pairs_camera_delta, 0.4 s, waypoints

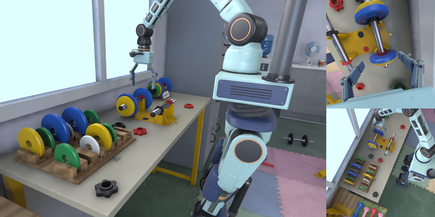R -111 -127 1115, -6 95 30, -91 -18 36, 115. Base. Camera 377, 5 -95 -31

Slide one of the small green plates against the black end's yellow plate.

position x=-25 y=+36 z=-118 rotation rx=+0.1 ry=+0.1 rz=-0.4 | base forward=+0 left=+0 turn_left=+0.0
